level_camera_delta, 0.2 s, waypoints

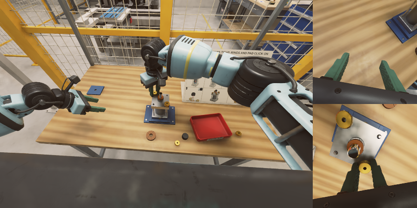R -8 413 397, 0 100 0, -84 0 -55, 24. L -272 433 337, 48 77 42, 66 0 -75, 64. Base. Camera 557, 0 78 62, 100 0 0

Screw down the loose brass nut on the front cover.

R500500500500535500492 L500500500
